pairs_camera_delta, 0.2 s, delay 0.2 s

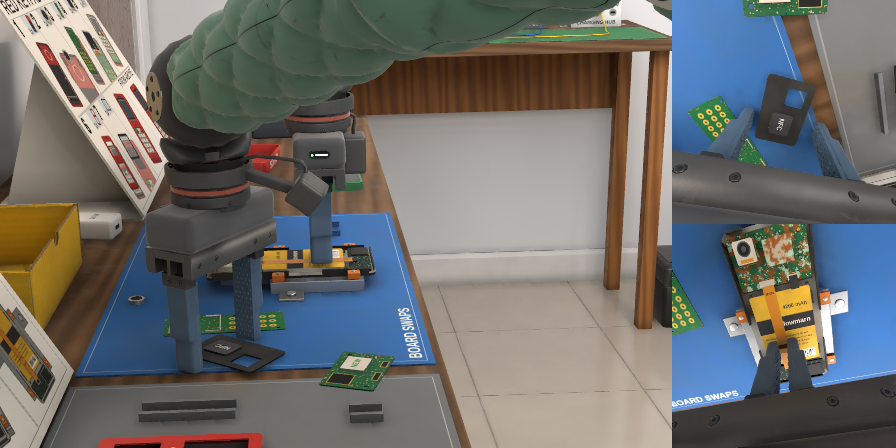R -15 24 1076, 3 96 29, -4 -28 96, 10. L -97 96 910, 3 96 28, -54 25 -80, 67. Camera 364, -2 -96 -29

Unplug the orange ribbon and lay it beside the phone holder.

R: position x=-1 y=-13 z=-4 grip=-10 | L: position x=+1 y=-16 z=+0 rotation rx=+0.0 ry=+0.0 rz=+0.1
